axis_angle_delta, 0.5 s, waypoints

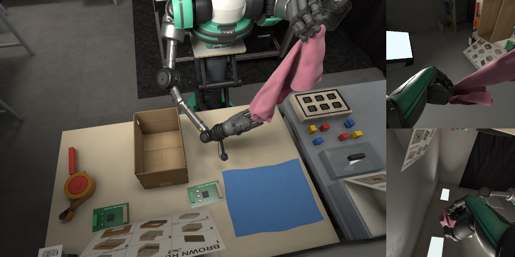R 621 -42 1101, 40 11 91, -24 97 -1, 31, tips 15 24 124, 21 70 125, 4 70 125, -12 70 122, -28 72 109. L 590 22 1409, 88 0 -47, 0 100 0, 0, tips 16 -50 120, 19 -61 126, 3 -54 124, -13 -51 122, -27 -53 109. Base. Camera 964 -307 1711, -50 9 -86, 17 99 0

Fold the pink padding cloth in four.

right position: -0.1 0.0 0.0; rotation: -0.47 0.70 -0.54 0.3; gripper: 3.1; thumb: 0.0 0.1 0.0; index: 0.0 0.0 0.0; middle: 0.0 0.0 0.0; ring: 0.0 0.0 0.0; little: 0.0 0.0 0.0
left position: 0.1 0.1 -0.1; thumb: 0.4 -2.4 -1.5; index: 0.1 2.4 -1.1; middle: 0.2 0.7 -0.4; ring: 0.0 0.0 0.0; little: 0.0 -0.1 0.0
base: 0.0 0.0 0.0
